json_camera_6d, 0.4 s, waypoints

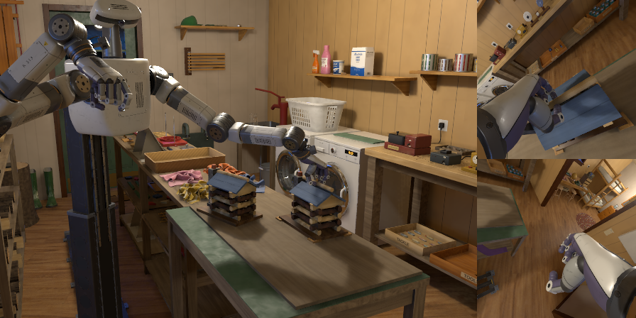R -315 -116 1070, 0 97 24, 90 10 -42, 28, tips 16 17 107, 16 77 108, 6 44 74, -10 40 66, -21 39 59. L 308 106 1691, 0 97 23, -90 10 -42, 4, tips 18 -33 106, 18 -59 108, 7 -45 62, -10 -43 56, -22 -42 51. Base. Camera 685, 0 -97 -23
{"right": {"position": [-0.315, -0.116, 1.070], "rotation": [0.430, -0.214, 0.877, 0.903, 0.098, -0.419], "gripper": 0.028, "thumb": [0.016, 0.017, 0.107], "index": [0.016, 0.077, 0.108], "middle": [0.006, 0.044, 0.074], "ring": [-0.010, 0.040, 0.066], "little": [-0.021, 0.039, 0.059]}, "left": {"position": [0.308, 0.106, 1.691], "rotation": [0.429, 0.203, -0.880, -0.904, 0.099, -0.417], "gripper": 0.004, "thumb": [0.018, -0.033, 0.106], "index": [0.018, -0.059, 0.108], "middle": [0.007, -0.045, 0.062], "ring": [-0.010, -0.043, 0.056], "little": [-0.022, -0.042, 0.051]}, "base": [0.000, 0.000, 0.000]}

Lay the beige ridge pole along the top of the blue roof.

{"right": {"position": [-0.315, -0.116, 1.070], "rotation": [0.429, -0.216, 0.877, 0.903, 0.098, -0.418], "gripper": 0.028, "thumb": [0.016, 0.017, 0.107], "index": [0.016, 0.077, 0.107], "middle": [0.006, 0.044, 0.073], "ring": [-0.010, 0.040, 0.066], "little": [-0.021, 0.039, 0.059]}, "left": {"position": [0.308, 0.112, 1.692], "rotation": [0.430, 0.202, -0.880, -0.903, 0.099, -0.419], "gripper": 0.000, "thumb": [0.018, -0.037, 0.104], "index": [0.019, -0.052, 0.104], "middle": [0.007, -0.045, 0.062], "ring": [-0.010, -0.043, 0.056], "little": [-0.022, -0.042, 0.051]}, "base": [0.000, 0.000, 0.000]}
